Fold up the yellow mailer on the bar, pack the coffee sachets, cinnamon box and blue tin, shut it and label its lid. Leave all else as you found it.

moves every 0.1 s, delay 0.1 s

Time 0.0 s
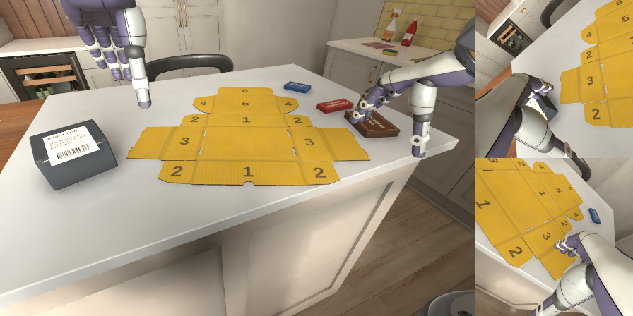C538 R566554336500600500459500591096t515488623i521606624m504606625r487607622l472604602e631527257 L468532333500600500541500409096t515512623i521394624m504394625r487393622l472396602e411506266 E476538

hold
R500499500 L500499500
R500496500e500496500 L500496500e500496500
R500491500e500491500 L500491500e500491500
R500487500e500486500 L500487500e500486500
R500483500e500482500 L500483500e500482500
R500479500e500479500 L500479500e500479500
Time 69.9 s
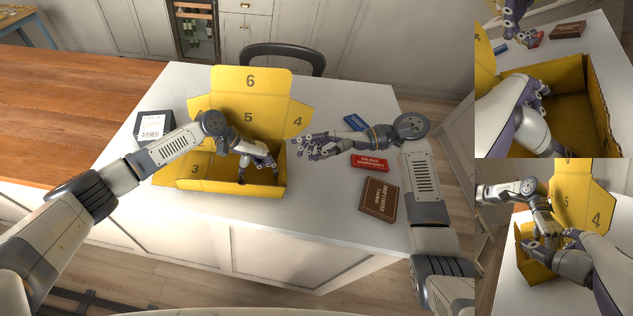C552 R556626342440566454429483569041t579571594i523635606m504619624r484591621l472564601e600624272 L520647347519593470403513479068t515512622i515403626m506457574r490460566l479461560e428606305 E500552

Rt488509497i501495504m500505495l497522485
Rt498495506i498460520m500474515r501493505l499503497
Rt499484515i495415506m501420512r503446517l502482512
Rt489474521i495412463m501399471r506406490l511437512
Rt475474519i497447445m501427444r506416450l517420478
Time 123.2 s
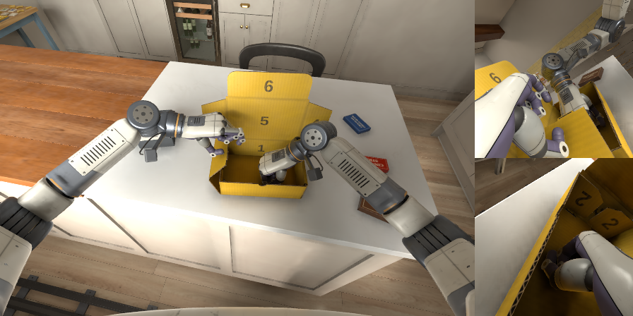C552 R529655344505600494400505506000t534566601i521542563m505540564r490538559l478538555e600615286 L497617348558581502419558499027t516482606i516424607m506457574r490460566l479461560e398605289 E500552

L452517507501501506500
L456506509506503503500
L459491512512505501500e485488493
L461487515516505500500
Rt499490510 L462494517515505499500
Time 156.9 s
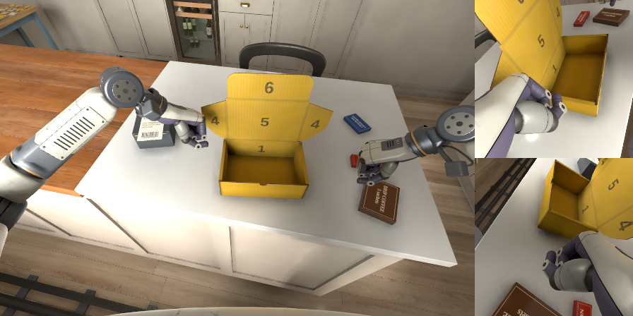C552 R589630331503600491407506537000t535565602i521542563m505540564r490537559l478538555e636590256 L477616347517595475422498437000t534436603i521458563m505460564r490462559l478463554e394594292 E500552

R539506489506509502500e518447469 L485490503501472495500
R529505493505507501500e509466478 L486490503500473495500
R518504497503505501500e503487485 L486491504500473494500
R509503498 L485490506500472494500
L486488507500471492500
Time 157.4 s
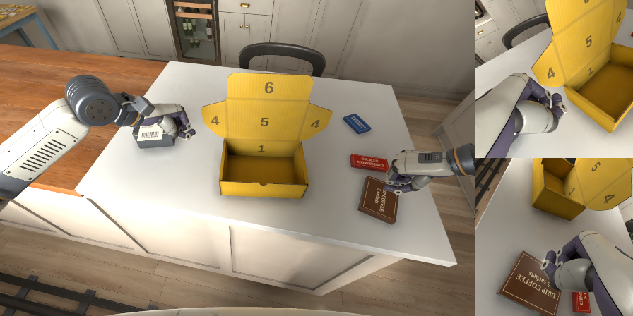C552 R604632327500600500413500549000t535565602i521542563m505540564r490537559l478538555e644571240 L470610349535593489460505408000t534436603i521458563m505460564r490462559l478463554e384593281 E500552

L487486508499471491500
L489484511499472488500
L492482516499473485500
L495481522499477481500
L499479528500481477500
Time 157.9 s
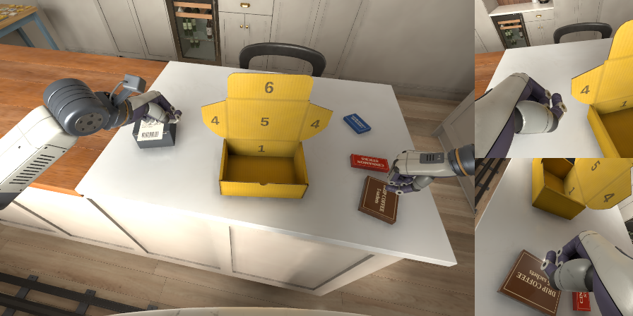C552 R605632327500600500413500549000t535565602i521542563m505540564r490537559l478538555e644571240 L465601356554584510509506401000t534436603i521458563m505460564r490462559l478463554e382595277 E500552

L501480528500485478500
L502483523500488481500
L502489515500492488500
hold
L500499501501499499500
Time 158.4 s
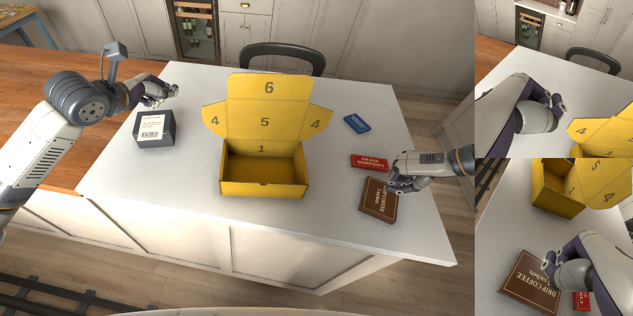C552 R605632327500600500413500549000t535565602i521542563m505540564r490537559l478538555e644571240 L466593367573564524531499405000t534436603i521458563m505460564r490462559l478463554e387601278 E500552

hold
hold
Ri500500501
Rt500492509i500497512m500500506r500500502
Rt497462523i501519544m500509529r499500519l501496506
Rt490430520i502563551m499541549r497524548l499505533
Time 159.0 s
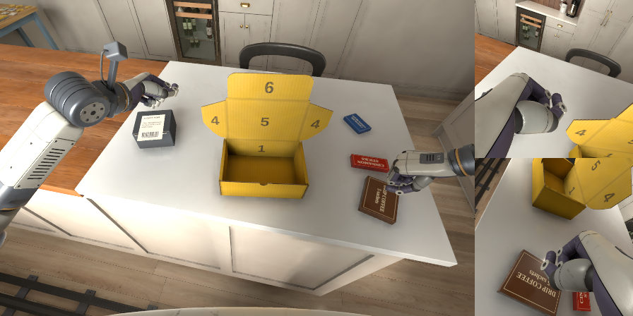C552 R605632327500600500413500549000t535563604i521540567m505540565r490537559l478538555e644571240 L466593367573564524531500405000t534436603i521458563m505460564r490462559l478463554e387601278 E500552

Rt482415497i503584528m499576539r494571550l495542550
Rt487441487i499561502m499575515r498592522l486581527
Rt492467483i498531489m500546496l493577497
Rt497487490i498512493m500517494l498544480
Rt497494494m500509495l503513489
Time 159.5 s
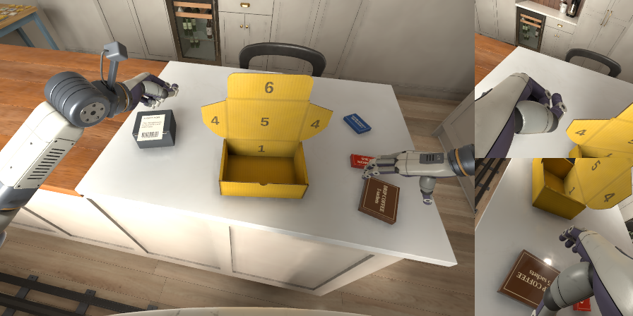C552 R605632327500600500413500549096t519470612i521623611m504621613r487623609l468608599e644571240 L466593367573564524531500405000t534436603i521458563m505460564r490462559l478463554e387601278 E500552

Rt499498498i500503498l502505495
Rt503499498r500501499l501504496
R500501500t499503501i500499502m500500501r500497503l501500500
R500505501t498504502i500498502m500499501
R500509502t497504503i500495504m500495504r500495504l502496505
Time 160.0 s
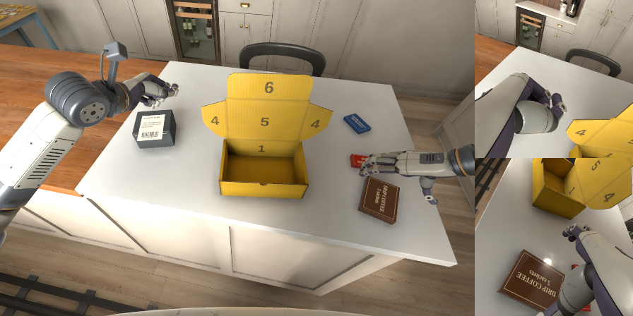C552 R605632327500600500413500549096t518464607i521630607m504630608r487630605l470623586e644571240 L466593367573564524531500405000t534436603i521458563m505460564r490462559l478463554e387601278 E500552

R500510502500499500500t499504504i500494505m500495505r500495504
R499511502t500508506m500490508r500495504l501495505
R499511502501499500500t500504503i500496504m500495504r500496504
R499512502501499500500t500505504i500495504m500495504r500495504l500496504
R500512501500499500500t500507504i500494504m500495503r500495504l500496504
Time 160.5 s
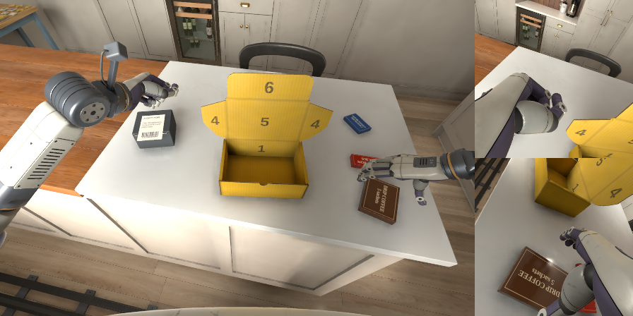C552 R604637328500600500412500548096t515473614i521623613m504621616r488622612l472616593e643574241 L466593367573564524531500405000t534436603i521458563m505460564r490462559l478463554e387601278 E500552

R500514501500499500500t500508504i500493504m500495503r500494504l500495504
R500518501t500507504i500494504m500495504r500494504l500495504
R499521501500499500500t500506504m500496503r500494503l500496503
R500520501i500496503m500495503r500494503l500496503
R500516501t500499499i500495503m500495502
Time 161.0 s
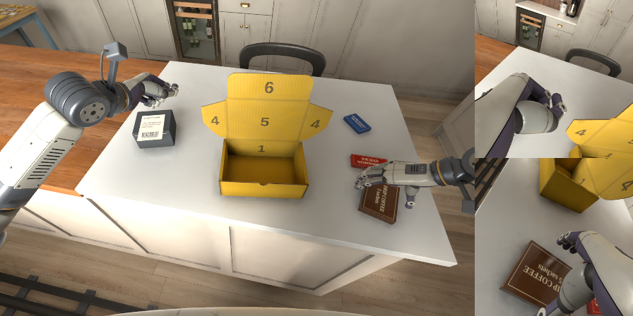C552 R604645329500600500411500546096t515483620i521614620m504614621r488613618l472609599e641582242 L466593367573564524531500405000t534436603i521458563m505460564r490462559l478463554e387601278 E500552

R500509500t500503501i500497501m500498501
Rt500501500i500497501m500498501
hold
Rt500503502i500497502m500495502r500496502l500495503
Ri500497502
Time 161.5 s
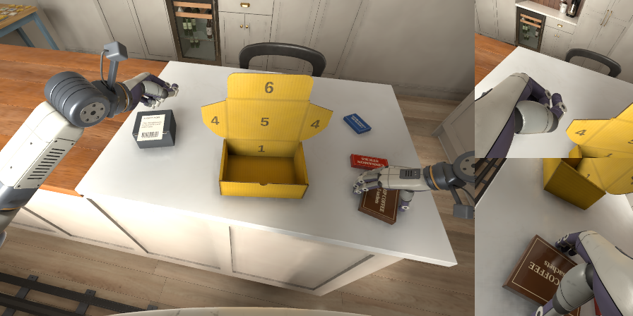C552 R604649329500600500411500546096t515485621i521609622m504609624r488609620l472607601e640585242 L466593367573564524531500405000t534436603i521458563m505460564r490462559l478463554e387601278 E500552

Rt500504502i500496502m500496501r500496501
Rt500504501i500495501m500494500r500495500
Ri500496501r500495500
Rt500506501i500495500m500494500r500495500
Rt500501500i500494500m500494500r500495500l500503498
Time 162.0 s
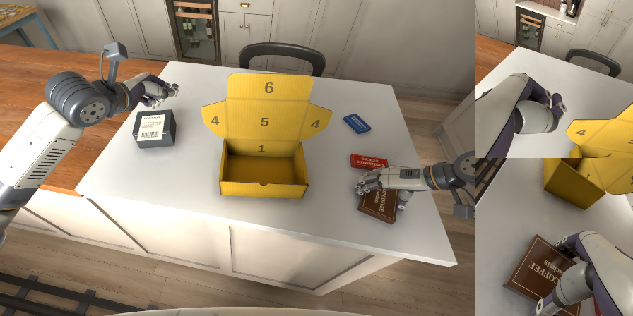C552 R604649329500600500411500546096t515490623i521602625m504601625r488602622l472602604e640585242 L466593367573564524531500405000t534436603i521458563m505460564r490462559l478463554e387601278 E500552

Ri500494500m500494500r500495500
Rt500506502i500499501m500499500r500495500l500503498
Rt500514504i500498501l500502499
Rt500520505i500495502m500498501
Rt499517503i500492501m500496500
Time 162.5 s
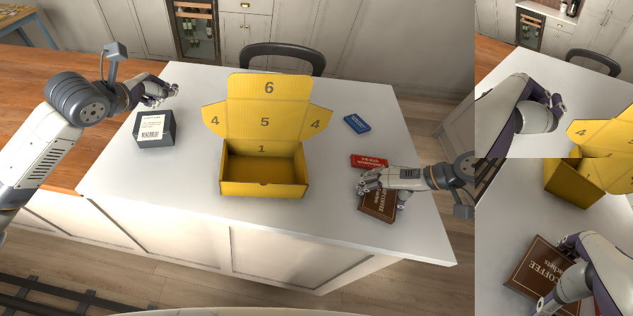C552 R604649329500600500411500546090t515492624i520598625m504598625r488596621l471606601e640585242 L466593367573564524531500405000t534436603i521458563m505460564r490462559l478463554e387601278 E500552

Rt499515502i500491501m500494500r500496501l501498501
Rt499513502 L500500501
Rr500495501
Rr500496500l500501499
hold
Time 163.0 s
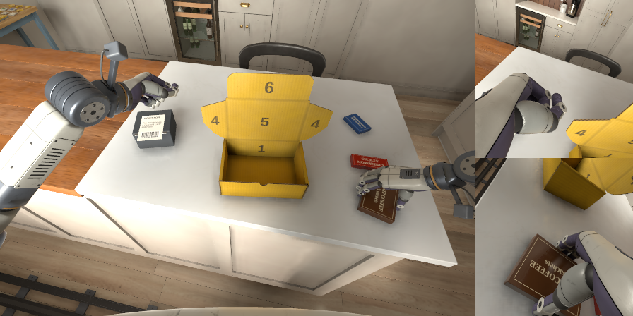C552 R604649329500600500411500546086t515496625i520597625m504597625r487596622l472605602e640585242 L466593368573564524531500405000t534436603i521458563m505460564r490462559l478463554e387601278 E500552

hold
R499487501t498513502l500502499e504488501
R496466501
R486455506500497500500
R470460511500494500500
R457470516500493500500
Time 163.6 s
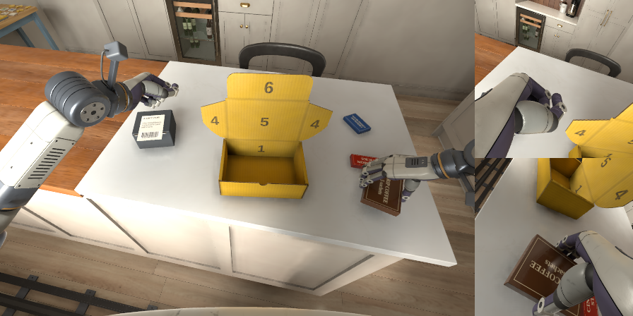C552 R600637330500600500410500544086t514495625i520597625m504597625r487596621l472607600e642578243 L466593368573564524531500405000t534436603i521458563m505460564r490462559l478463554e387601279 E500552

R451478519500492500500
R450482520500491500500
R449484520500491500500
R448485518500491500500
R446488516500492500500
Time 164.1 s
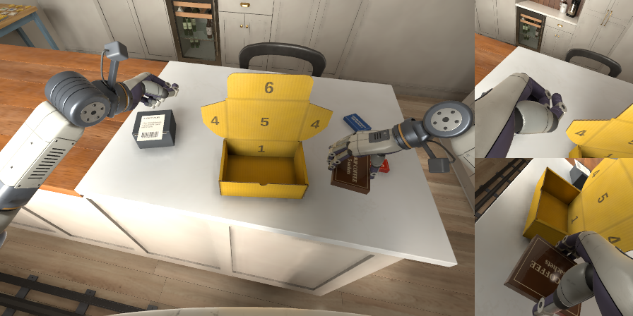C552 R576627339500600500405500531086t514495625i520597625m504597625r487596621l472607600e634592260 L466593368573564524531500405000t534436603i521458563m505460564r490462559l478463554e387601278 E500552

R446492512500493500500
R445496510500494501500
R445498508501494501500
R444499507501494501500
R444500507500494500500
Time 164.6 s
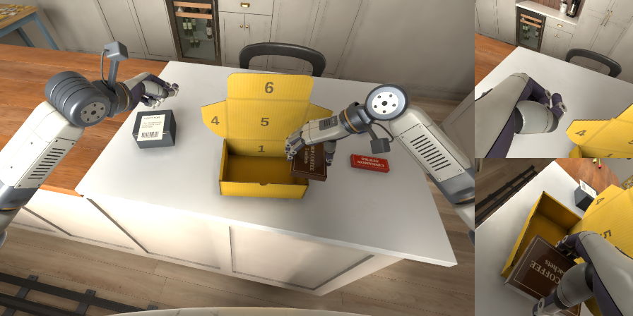C552 R548624345500600500402500519086t514495625i520597625m504597625r487596621l472607600e619601280 L466593368573564524531500405000t534436603i521458563m505460564r490462559l478463554e387601278 E500552

R444500507500494500500t500512502r501496501l500499500
R445499508500494500500
R444499508501494501500
R450499506501495501500
R461500504500496500500
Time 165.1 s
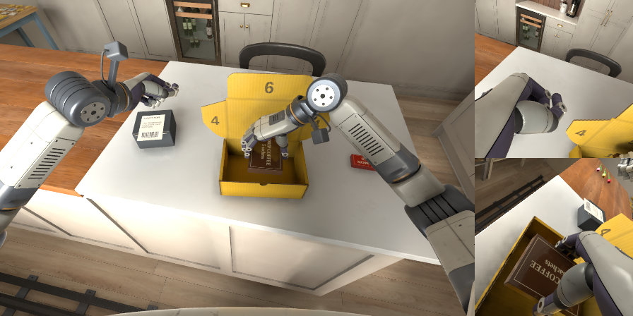C552 R520624349500600500400500508086t515495625i521597625m504597625r488596622l472606601e600605296 L466593368573564524531500405000t534436603i521458563m505460564r490462559l478463554e388601278 E500552

R476500503500497500500
Rt499512502r500497500l500501500
R498500500
hold
hold
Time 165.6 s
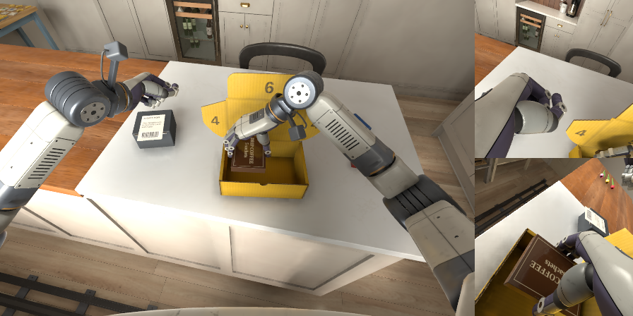C552 R511624350500600500400500505086t515495625i521597625m504596625r488596622l472607600e591605301 L466593368573564524531500405000t534436603i521458563m505460564r490462559l478463554e387601278 E500552

R500523501
R499546503
R499556502
R500548502500501500500
R500535501
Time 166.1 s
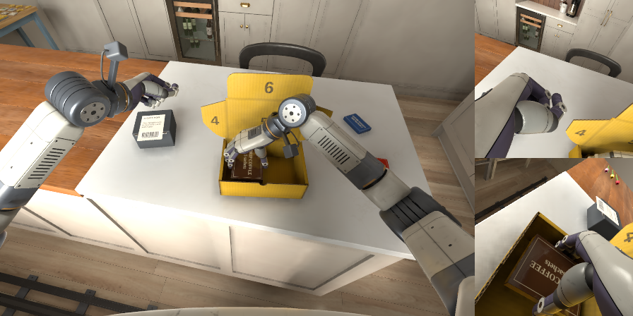C552 R511640351500600500400500505086t514495625i521597625m504596625r488596622l472607600e591610297 L466593368573564524531500405000t534436603i521458563m505460564r490462559l478463554e387601278 E500552

R500522501t499509501i500495501m500497500
R499509501t500503500i500498500m500499500r500499500
Rt500499500i500501500m500501500r500501500l500501499
Rt500497500i500504500m500504500r500504500l500503498
Rt500498500l500501499
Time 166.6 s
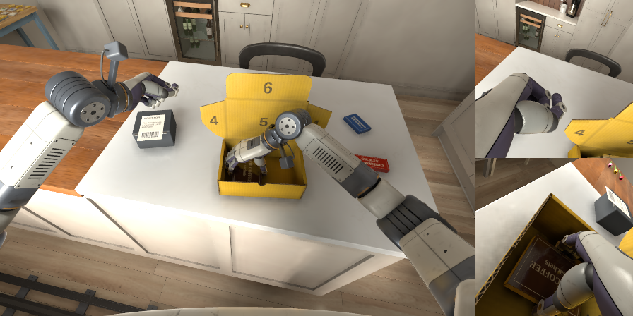C552 R511649351500600500400500506090t515493624i521598625m504597625r488597622l472607600e590613295 L466593368573564524531500405000t534436603i521458563m505460564r490462559l478463554e388601278 E500552

Rl500497502
Rl500494504
Rl500494504
hold
Rl500499501
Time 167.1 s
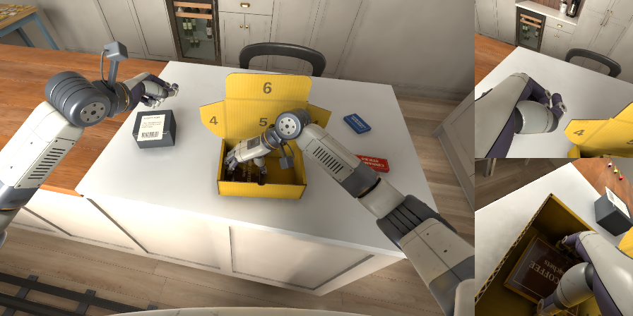C552 R511648351500600500400500506094t514492624i521601625m504600625r488600622l472603603e590613295 L466593368573564524531500405000t534436603i521458563m505460564r490462559l478463554e387601278 E500552

hold
hold
R503478498
R505456495
R510444494500502500500t500501500i500502500m500503500r500503500
R517448493500505500500
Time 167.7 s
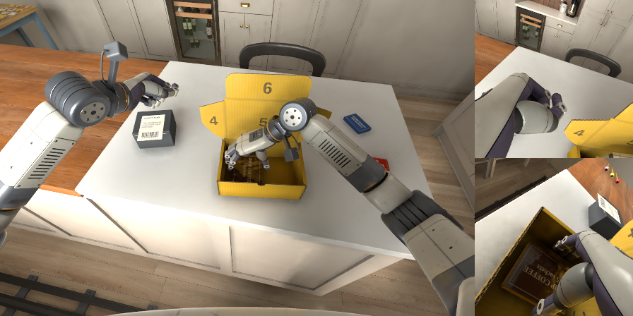C552 R512637350500600500400500506094t514492624i521601625m504600625r488600622l472602604e592611296 L466593368573564524531500405000t534436603i521458563m505460564r490462559l478463554e388601278 E500552

R531461494500512500500t500499500m500502500r500503500
R545477494499518500500
R554489495499523500500
R557494495500525500500
R558496495500525500500
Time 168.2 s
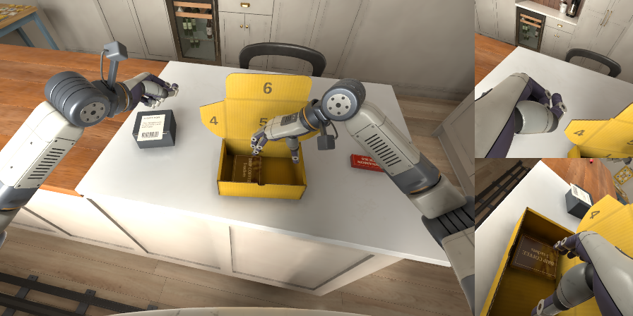C552 R532623347500600500406500533096t514491624i521603625m504603625r488603622l472602604e606605290 L466593368573564524531500405000t534436603i521458563m505460564r490462559l478463554e387601278 E500552

R557495494500525500500
R556495495499525500500
R556495495499525500500
R557496496500525499500
R557496497500525499500
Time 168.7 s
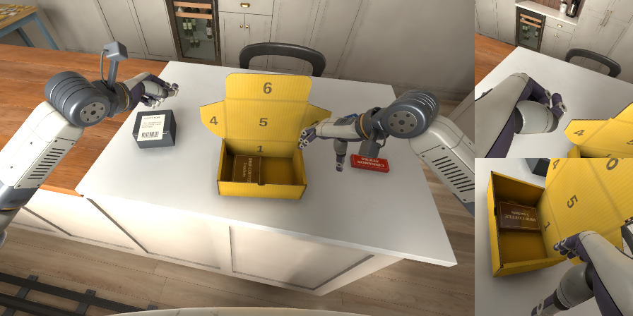C552 R561620345499600500429499571096t514491624i521603625m504603625r488603622l472602604e626599271 L466593368573564524531500405000t534436603i521458563m505460564r490462559l478463554e387601278 E500552

R556497502500526500500
R555498508500526500500
R553500517500525500500
R551501524499525500500
R550502528499525500500
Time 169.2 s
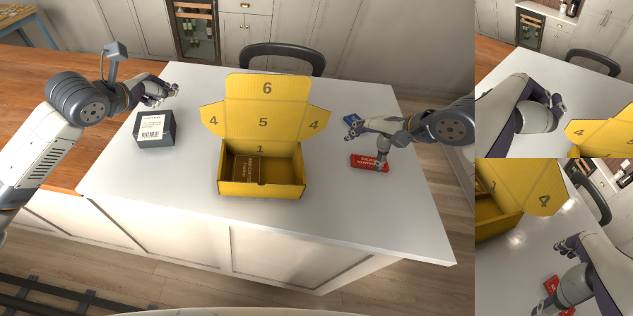C552 R589619349499600500467499594096t514491624i521603625m504603625r488603622l472602604e637588256 L466593368573564524531500405000t534436603i521458563m505460564r490462559l478463554e387601279 E500552

R549503528500526499500
R541513523500526499500
R529523516500525499500
R516530509500521499500
R505530503500516499500
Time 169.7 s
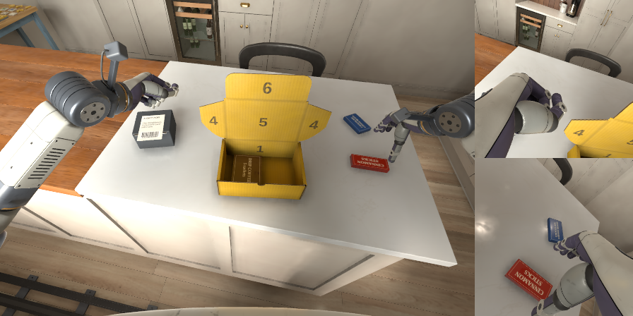C552 R609625360499600500511500599096t514491624i521603625m504603625r488603622l472602604e635591259 L466593368573564524531500405000t534436603i521458563m505460564r490462559l478463554e387601278 E500552

R499521500500509500500
hold
R500501500
hold
R500500500
L500500500
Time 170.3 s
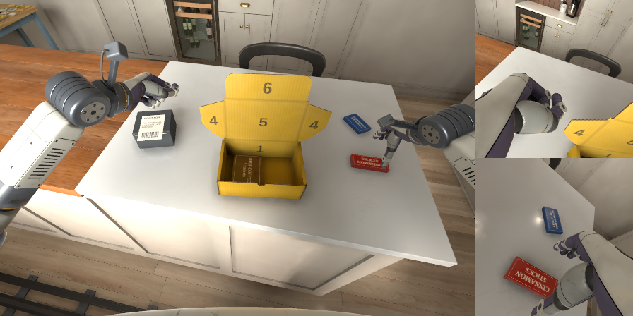C552 R609632360499600500522500598096t514491624i521603625m504603625r488603622l472602604e632596259 L466593368573564524531500405000t534436603i521458563m505460564r490462559l478463554e387601278 E500552

Rt501499500i501501500r500493501l500499501
Rt501498499i502502499m501502500r500463494l502480506
Rt500497499i503503499m502503500r501443472l506450496
Rm502503500r502450448l507441469
Rr502476456l504462452
Rt500499500r500497477l501488465
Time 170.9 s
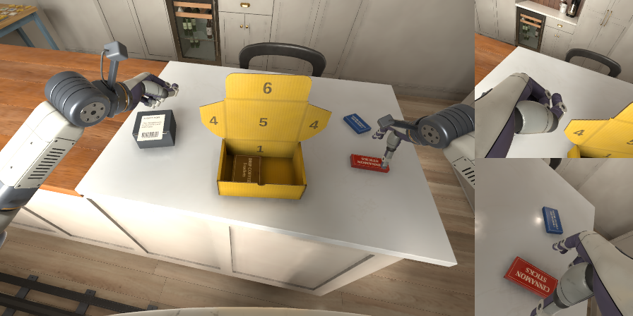C552 R609632360500600500522500598096t515489623i523603625m506606625r489545592l478550598e632596259 L466593368573564524531500405000t534436603i521458563m505460564r490462559l478463554e387601278 E500552

Rr501500495l500502485
Rr500500498l500501496
R500502500t500503501i500498500m500498500r501500496l501501497
R500506501t500509503i500495502m500495501l501500497
R500509501t500505501i500498500m500495500r500500498l500500499
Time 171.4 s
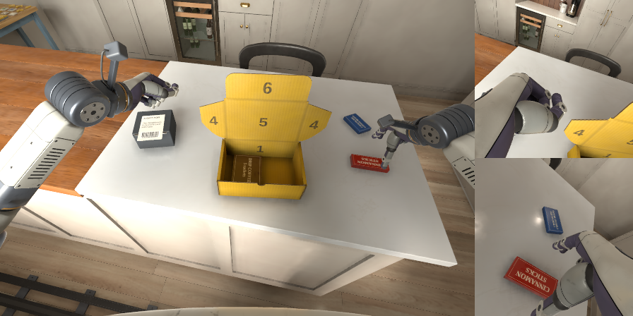C552 R609632360500600500522500598096t515488623i524603625m506606625r490540568l479539561e632596259 L466593368573564524531500405000t534436603i521458563m505460564r490462559l478463554e387601278 E500552

R500509501t500505501i500501500m500498500r500500499l500500499
R500509501t500502500i500500499m500497500
R500509502i500499500m500499500
R500509502t500506501i500497500m500496500r500500498l500500499
R501509501t500503500i500497500m500496500r500500501l500500501
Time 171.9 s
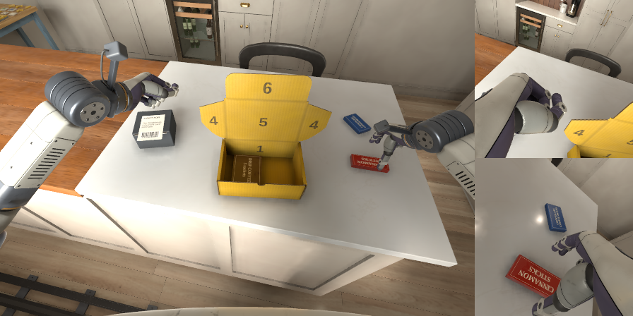C552 R609637361500600500522500598088t515496625i523599626m506600626r490541566l479539559e631598259 L466593368573564524531500405000t534436603i521458563m505460564r490462559l478463554e387601278 E500552

R501510501m500495500r500500501l500500501
R500512501t500500499i500497499m500495500
R500515501t500502500i500492500m500495500
R500518501t500503500i500496500m500495500
R500519500t500503500i500495500m500495500
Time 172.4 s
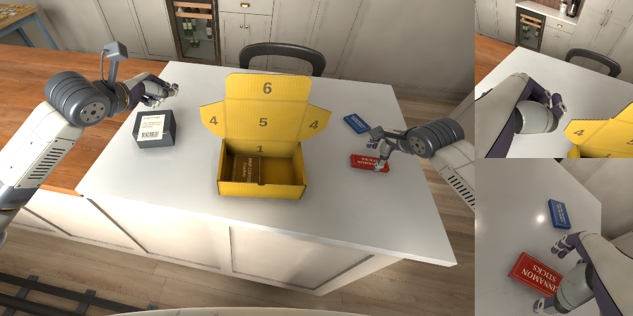C552 R610642362500600500522500598078t515500625i523592625m506593625r490541566l478539560e630600259 L466593368573564524531500405000t534436603i521458563m505460564r490462559l478463554e387601278 E500552

R500517500500499499500i500496500m500495500
R500512500t500503500
R500506500500500500500
Rt500503500
Rt500503500
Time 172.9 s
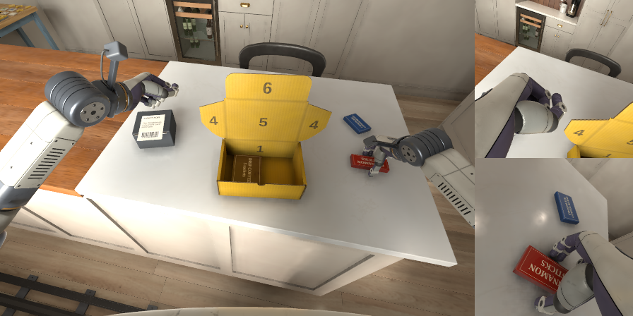C552 R610649362500600500521500598067t515504625i523586626m506587625r490541566l478539560e628602258 L466593368573564524531500405000t534436603i521458563m505460564r490462559l478463554e387601278 E500552

Ri500496500m500495500
Rt500503500
Ri500496500m500495500
Rt500503500i500496500m500495500
Rt500503500i500496500m500495500
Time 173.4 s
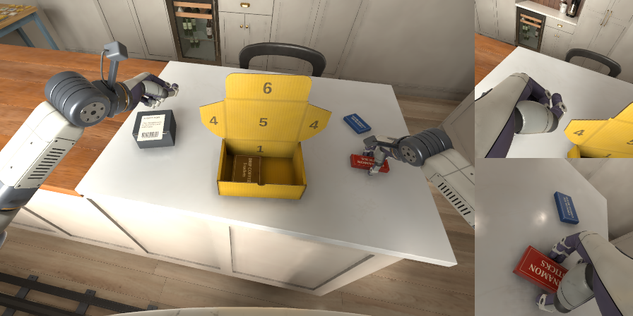C552 R610649362500600500521500598059t515508625i523582626m506583625r490541566l478539560e628602258 L466593368573564524531500405000t534436603i521458563m505460564r490462559l478463554e387601278 E500552

Ri500495500m500495500
Rt500503500i500495500m500495500
Rt500503500i500495500m500495500
Rt500504500i500494500m500495500
Rt500504500i500494500m500495500
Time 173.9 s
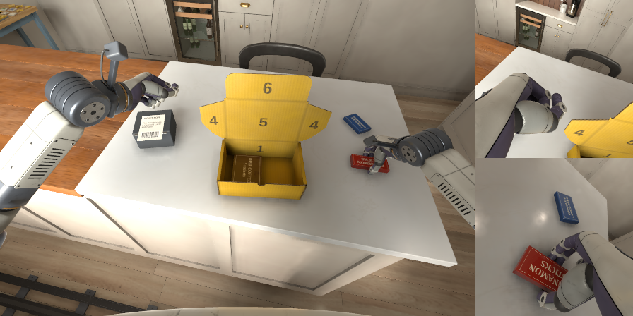C552 R610649362500600500521500598048t515512625i523575626m506575625r490541566l478539560e629602258 L466593368573564524531500405000t534436603i521458563m505460564r490462559l478463554e388601278 E500552

Rt500505500i500494500m500495500
Rt500501500i500493500m500495500
Rt500502499i500497499m500499499
Rt500509499i500496499m500497499r500500499l500500499
Rt501517498i499494498m500495498r500500497l501500497
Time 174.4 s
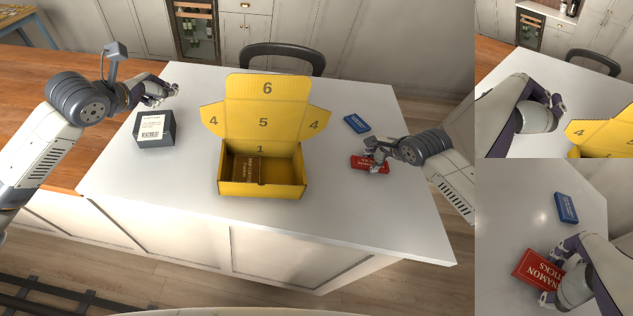C552 R610649362500600500521500598042t515513625i524570626m506571625r490541566l478539560e629602258 L466593368573564524531500405000t534436603i521458563m505460564r490462559l478463554e387601278 E500552

Rt501519497i499492498m500493498
Rt501517497r500500497l501501497
Rt501517497i499490498m500491497r500500497l501501497
hold
Rr500500497l500500498
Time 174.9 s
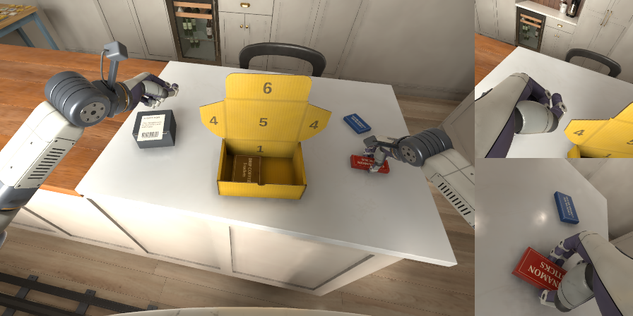C552 R610649362500600500521500598039t515516624i524570626m506571625r491541561l479540555e629602258 L466593368573564524531500405000t534436603i521458563m505460564r490462559l478463554e387601278 E500552

hold
R500497500r499500497l500500498
R498479499500498500500
R494460498500495500500
R485458493500487500500r500501498l500501499
